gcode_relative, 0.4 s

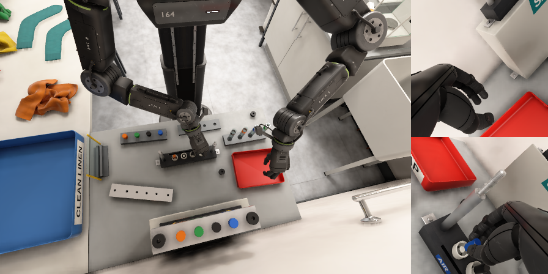R 368 3 79, 3 1 -100, 94 34 3, 4, tips 13 31 104, 20 47 106, 5 48 105, -8 35 48, -18 34 44. L 511 204 193, 0 0 -100, -98 17 0, 20, tips 13 -23 104, 20 -56 106, 6 -56 105, -8 -34 55, -18 -33 50. Base. Camera 591 -86 829, -34 14 -93, 20 98 8

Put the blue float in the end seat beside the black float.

T1 G91 G1 X0.2 Y0.3 Z-2.2 A0.0 B0.0 C0.0 S0.0
T1 M100 (little) -0.3 0.9 -1.0
T2 G91 G1 X0.0 Y0.0 Z0.0 A0.0 B0.0 C0.0 S20.2
